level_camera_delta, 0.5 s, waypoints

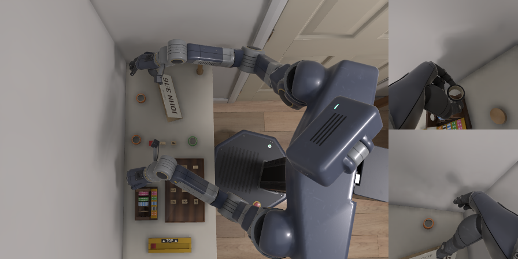R -189 1213 398, -9 97 -24, -94 0 35, 96, tips 15 -12 123, 21 106 124, 4 106 125, -13 107 122, -28 104 102. L -222 1309 8, -4 99 -16, 99 6 13, 22, tips 15 -21 124, 15 -72 125, 7 -45 62, -10 -42 56, -22 -41 51. Base. Camera 1405, 0 99 15, 100 0 0

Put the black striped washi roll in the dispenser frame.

R500500500t500500500i500500500 L509503383453510491485t501489498i501510498m500500500r500500500l501501501 B500500500
